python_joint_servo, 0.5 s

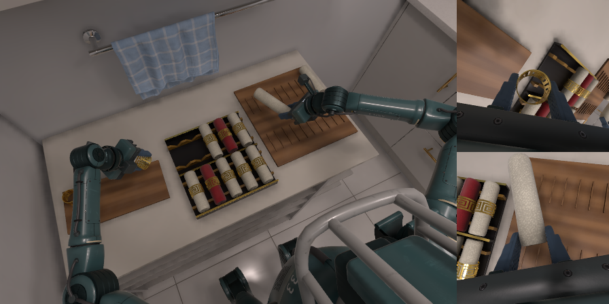R joints 102 59 -110 105 -104 48 30, 559 -247 125, 54 22 -81, 39 -92 1, 38. L joints 74 44 -64 66 96 -80 -141, 604 256 116, 17 -46 -87, 31 -81 49, 45. Torso joints 321. Base. Camera 168 171 893, 40 -20 -90, -44 -90 0
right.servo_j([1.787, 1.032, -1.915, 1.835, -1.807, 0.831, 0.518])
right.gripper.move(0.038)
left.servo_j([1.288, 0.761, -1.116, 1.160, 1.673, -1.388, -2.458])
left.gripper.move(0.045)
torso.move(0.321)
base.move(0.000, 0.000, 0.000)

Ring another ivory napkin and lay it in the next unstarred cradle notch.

right.servo_j([1.772, 0.938, -1.868, 1.992, -1.811, 0.838, 0.519])
right.gripper.move(0.027)
left.servo_j([1.252, 0.579, -1.040, 1.000, 1.886, -1.465, -2.357])
left.gripper.move(0.034)
torso.move(0.322)
